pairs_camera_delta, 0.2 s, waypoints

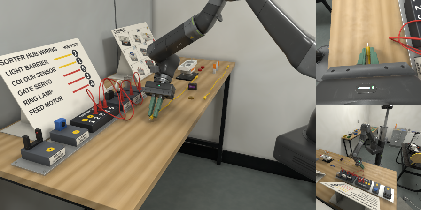R -18 33 1044, -26 93 -25, -92 -16 36, 11. Base. Camera 465, 0 -92 -39

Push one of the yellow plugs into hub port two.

position x=-1 y=-34 z=-14 rotation rx=+4.6 ry=-3.0 rz=+0.1 grip=-11 | base forward=+0 left=+0 turn_left=+0.0
